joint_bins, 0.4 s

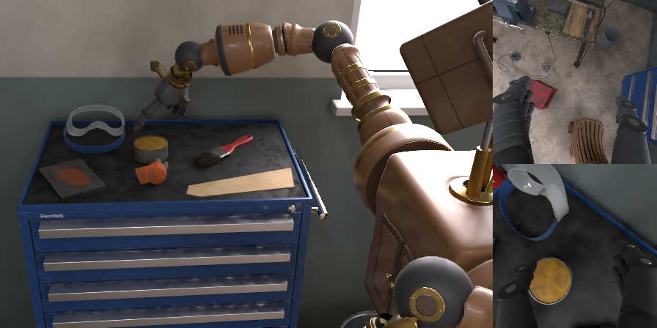R joints -19 123 81 -77 53 -43, 578 -693 85, 36 -37 -86, -71 -71 0, 122, tips 0 -71 145, 23 69 147, 0 69 147, -23 69 147. L joints 29 116 135 106 -72 145, 415 369 166, 51 4 -86, 19 -98 7, 126, tips 0 76 145, 23 -74 147, 0 -74 147, -23 -74 147. Torso joints 618. Camera 550 768 744, -13 -87 -48, -99 12 5

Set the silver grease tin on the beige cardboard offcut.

133 135 154 117 129 157 220 128 133 128 128 124 129 128 124 129 128 124 129 128 128 128 128 128 128 255 128 128 128 128 128 128 128 128 128 128 128 128 128
